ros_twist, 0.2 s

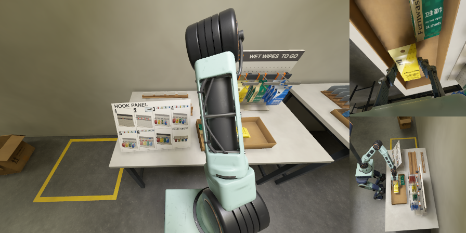R 420 -222 89, 2 -42 -91, 100 1 1, 67. Base. Camera -1 134 715, 66 -1 -75, -2 -100 0

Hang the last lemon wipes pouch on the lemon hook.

twist: {linear: {x: 0.054, y: -0.086, z: 0.180}, angular: {x: 0.06, y: -0.95, z: -0.42}}
gripper: {position: 0.066}
cmd_vel: {linear: {x: 0.000, y: 0.000}, angular: {z: 0.00}}
